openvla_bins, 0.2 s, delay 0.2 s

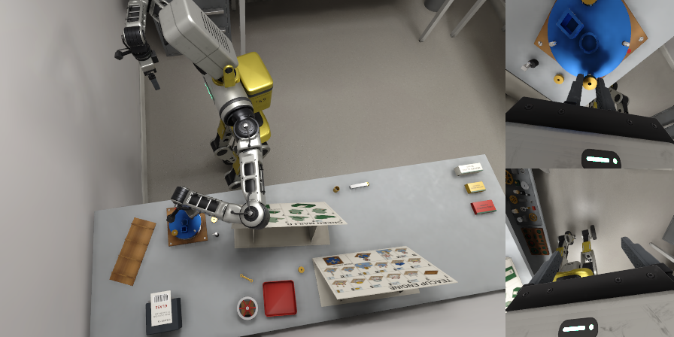R -410 -380 1213, -1 36 93, -40 -86 33, 110. L -257 177 1262, 0 37 93, -62 -73 29, 24. Base. Camera 1329, 2 -36 -93

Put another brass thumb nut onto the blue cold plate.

128 128 128 128 128 128 255 128 129 131 128 128 128 37 128 128 128
